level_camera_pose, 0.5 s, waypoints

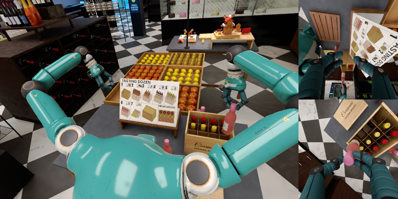R 337 495 531, 10 97 -21, -45 23 86, 18, tips 0 -17 144, 12 18 147, -12 18 146. L -291 475 778, 47 87 -15, 31 -1 95, 26, tips 0 22 146, 12 -21 147, -12 -21 147. Base. Camera 902, -7 61 79, 99 11 0
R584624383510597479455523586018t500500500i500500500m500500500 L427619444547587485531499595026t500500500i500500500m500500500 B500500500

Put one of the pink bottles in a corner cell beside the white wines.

R584661382511597479455524586004t500523489i500478490m500477490
